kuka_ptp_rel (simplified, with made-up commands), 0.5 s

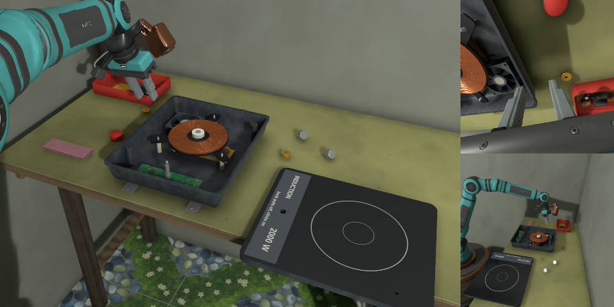R joints -40 18 85 -15 66 26, 725 482 92, 31 -6 -95, -30 94 -16, 36. Base. Camera 175 -365 639, 57 56 -59, 71 -70 1

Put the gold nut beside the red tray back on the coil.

PTP_REL {A1 1.36, A2 9.36, A3 -12.09, A4 11.56, A5 12.10, A6 -27.97}
